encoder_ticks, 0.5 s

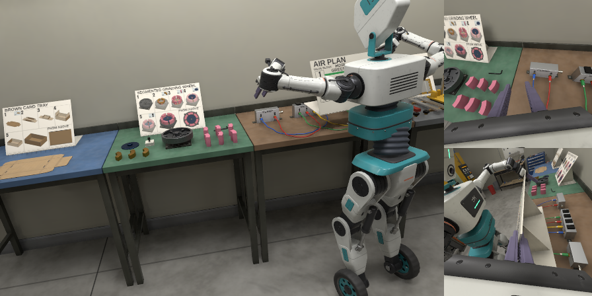R joints 104 82 -84 90 -29 97 -43, 375 -305 326, -7 85 -52, 91 -17 -39, 3. L joints 126 67 -118 114 -110 59 54, 580 326 233, 71 0 -71, 0 -100 0, 40. Torso joints 375. Base. Camera -1038 1295 733, 84 -37 -39, -44 -89 -10
3231,2980,1097,3071,1718,3155,1554,3,3480,2808,707,3346,791,2723,2662,40,375,0,0,2048

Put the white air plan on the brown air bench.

3228,2981,1096,3070,1726,3153,1548,1,3481,2813,707,3349,790,2722,2660,40,375,0,0,1946
